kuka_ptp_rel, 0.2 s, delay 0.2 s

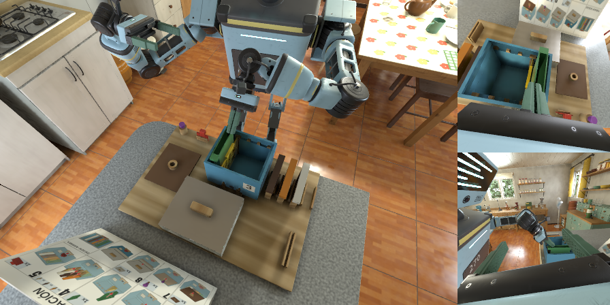R joints 63 47 7 112 -52 79 -33, 396 -253 379, 13 99 -7, 98 -11 16, 110. L joints 106 13 -75 107 49 -98 -103, 523 -17 182, 66 -9 -75, -14 -99 0, 2. Torso joints 464. Base. Camera 958 111 743, -52 -17 -84, -28 96 -2

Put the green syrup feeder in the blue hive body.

L: PTP_REL {A1 -0.03, A2 -0.06, A3 -0.06, A4 -0.08, A5 -0.06, A6 0.05, A7 0.01}
L: GRIP(0.0)
